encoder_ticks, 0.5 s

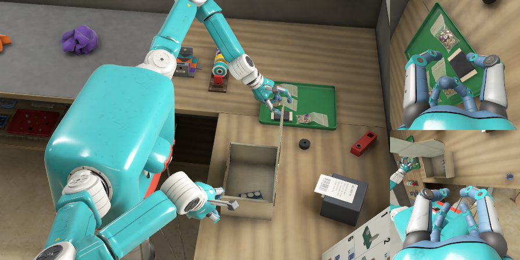R joints 115 96 -84 129 -44 62 9, 336 -205 314, 13 57 -81, -67 -55 -49, 30, tips 0 -22 123, 22 0 123, 0 21 123, -22 0 123. L joints 72 109 -103 131 -150 37 -4, 406 491 56, 64 12 -76, 18 -98 -1, 60, tips 0 37 123, 40 0 123, 0 -37 123, 17 0 79. Torso joints 419. Base. Camera 570 -1098 1454, -21 69 -69, 96 27 -1
3353,3142,1095,3511,1543,2753,2147,30,0,-22,123,22,0,123,0,21,123,-22,0,123,2870,3285,878,3534,338,2466,2002,60,0,37,123,40,0,123,0,-37,123,17,0,79,419,0,0,2048

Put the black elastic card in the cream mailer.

3353,3143,1095,3511,1544,2753,2147,29,0,-22,123,22,0,123,0,21,123,-22,0,123,2826,3230,870,3481,259,2451,2077,60,0,37,123,40,0,123,0,-37,123,17,0,79,419,0,0,2048
